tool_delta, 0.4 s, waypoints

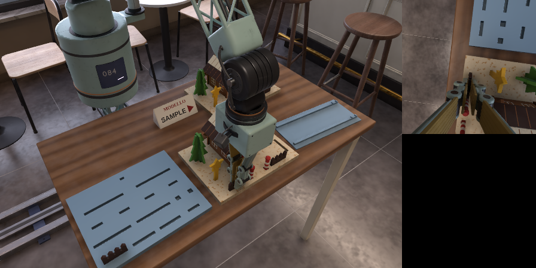R 94 678 514, 1 100 0, -57 0 82, 6. Base. Camera 723, -1 70 71, 100 1 0

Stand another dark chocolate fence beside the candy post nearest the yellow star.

R500500500500500500516 B500500500
